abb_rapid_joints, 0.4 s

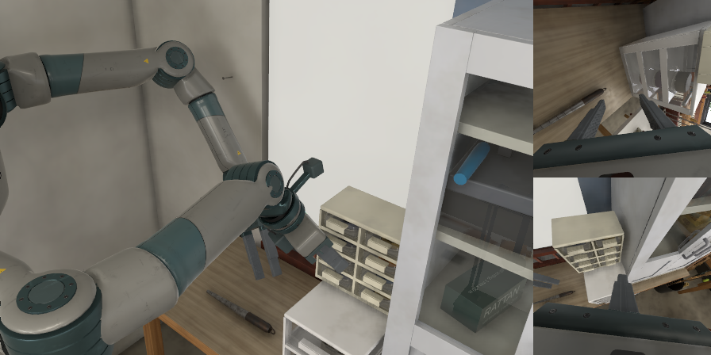R joints 93 41 -91 96 -111 60 -139, 789 -186 1178, 58 22 -78, 35 -94 0, 0. L joints 91 30 -143 82 16 14 -12, 687 142 876, 24 -61 -75, 44 -62 65, 79. Torso joints 840. Camera 607 -920 1806, 6 85 -52, 100 -7 0
T_ROB_R: MoveAbsJ [93.5,41.4,-90.9,96.4,-111.5,60.2,-138.9], vmax, fine, tool0;
T_ROB_R: g_MoveTo 0.0;
T_ROB_L: MoveAbsJ [90.7,29.7,-143.1,82.4,16.4,13.9,-11.9], vmax, fine, tool0;
T_ROB_L: g_MoveTo 79.0;
Set_torso [840.4];

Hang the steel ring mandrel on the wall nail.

T_ROB_R: MoveAbsJ [93.4,41.4,-90.9,96.4,-111.5,60.1,-138.9], vmax, fine, tool0;
T_ROB_L: MoveAbsJ [89.2,24.4,-145.2,73.0,-4.8,27.9,-4.3], vmax, fine, tool0;
T_ROB_L: g_MoveTo 71.4;
Set_torso [841.3];
